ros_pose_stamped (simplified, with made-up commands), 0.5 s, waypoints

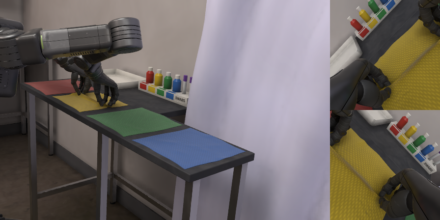R 449 -84 14, 0 0 -100, 97 22 0, 7, tips 16 43 122, 21 56 124, 5 73 125, -12 62 121, -28 64 110. L 447 101 15, 0 0 -100, -98 19 0, 3, tips 16 -43 122, 21 -56 126, 4 -65 125, -12 -57 122, -28 -59 110. Base. Camera -351 -1377 445, 63 72 -28, 76 -64 7
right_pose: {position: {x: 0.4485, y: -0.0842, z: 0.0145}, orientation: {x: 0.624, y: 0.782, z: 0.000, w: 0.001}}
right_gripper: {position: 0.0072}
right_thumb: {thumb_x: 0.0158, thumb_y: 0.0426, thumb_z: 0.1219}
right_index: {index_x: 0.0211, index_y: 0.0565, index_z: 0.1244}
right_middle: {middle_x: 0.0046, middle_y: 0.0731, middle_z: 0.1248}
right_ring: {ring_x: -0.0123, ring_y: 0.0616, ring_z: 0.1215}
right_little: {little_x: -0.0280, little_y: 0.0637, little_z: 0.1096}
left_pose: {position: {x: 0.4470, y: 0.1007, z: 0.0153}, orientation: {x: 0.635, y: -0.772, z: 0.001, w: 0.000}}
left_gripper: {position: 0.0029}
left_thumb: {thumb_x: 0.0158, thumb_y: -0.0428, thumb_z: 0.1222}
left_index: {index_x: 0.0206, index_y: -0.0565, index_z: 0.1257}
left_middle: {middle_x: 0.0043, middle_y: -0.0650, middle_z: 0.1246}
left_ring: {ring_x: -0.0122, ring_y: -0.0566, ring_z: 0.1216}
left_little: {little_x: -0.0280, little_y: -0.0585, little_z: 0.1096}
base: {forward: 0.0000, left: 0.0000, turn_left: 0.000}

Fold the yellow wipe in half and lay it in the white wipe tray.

right_pose: {position: {x: 0.4468, y: -0.0844, z: 0.0153}, orientation: {x: 0.624, y: 0.781, z: -0.005, w: -0.009}}
right_gripper: {position: 0.0000}
right_thumb: {thumb_x: 0.0168, thumb_y: 0.0486, thumb_z: 0.1199}
right_index: {index_x: 0.0209, index_y: 0.0525, index_z: 0.1232}
right_middle: {middle_x: 0.0045, middle_y: 0.0682, middle_z: 0.1241}
right_ring: {ring_x: -0.0124, ring_y: 0.0616, ring_z: 0.1215}
left_pose: {position: {x: 0.4447, y: 0.1021, z: 0.0154}, orientation: {x: 0.634, y: -0.773, z: -0.005, w: 0.007}}
left_gripper: {position: 0.0000}
left_thumb: {thumb_x: 0.0161, thumb_y: -0.0506, thumb_z: 0.1194}
left_index: {index_x: 0.0200, index_y: -0.0474, index_z: 0.1226}
left_middle: {middle_x: 0.0043, middle_y: -0.0632, middle_z: 0.1237}
left_ring: {ring_x: -0.0122, ring_y: -0.0563, ring_z: 0.1216}
left_little: {little_x: -0.0279, little_y: -0.0582, little_z: 0.1096}
base: {forward: -0.0004, left: -0.0001, turn_left: 0.000}
